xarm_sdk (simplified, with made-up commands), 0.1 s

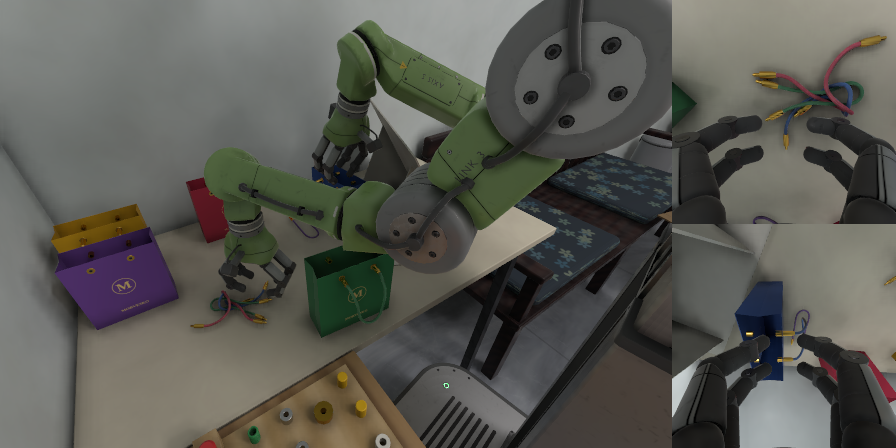R 462 44 183, 31 -2 -95, 5 100 -1, 30, tips 18 -23 146, 18 23 147, -18 23 146, -18 -23 146. L 420 295 26, 0 0 -100, 83 56 0, 43, tips 18 30 130, 18 -30 131, -18 -30 130, -18 30 130. Base. Camera -17 477 509, 60 -54 -59, -67 -74 -2
right.set_servo_cartesian([462.0, 44.1, 182.5, -179.5, 17.9, 177.5])
right.set_gripper_position(200)
right.move_thumb(18.3, -22.9, 146.4)
right.move_index(18.4, 22.8, 146.7)
right.move_middle(-18.4, 23.0, 146.4)
right.move_ring(-18.4, -22.9, 146.4)
left.set_servo_cartesian([419.9, 295.1, 26.2, 180.0, -0.2, 123.9])
left.set_gripper_position(292)
left.move_thumb(18.5, 29.6, 130.2)
left.move_index(18.4, -29.7, 130.6)
left.move_middle(-18.4, -29.7, 130.5)
left.move_ring(-18.4, 29.7, 130.5)
base.move(0.0, 0.0, 0.0)

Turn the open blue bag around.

right.set_servo_cartesian([462.0, 42.4, 177.9, -179.8, 17.9, 177.2])
right.set_gripper_position(138)
right.move_thumb(18.3, -17.9, 146.4)
right.move_index(18.4, 17.8, 146.7)
right.move_middle(-18.4, 19.0, 146.4)
right.move_ring(-18.4, -17.9, 146.4)
left.set_servo_cartesian([422.3, 305.0, 27.9, 180.1, -0.2, 131.1])
left.set_gripper_position(293)
left.move_index(18.4, -29.9, 130.8)
left.move_middle(-18.4, -29.9, 130.6)
left.move_ring(-18.4, 29.9, 130.5)
base.move(-0.2, 0.0, 0.0)
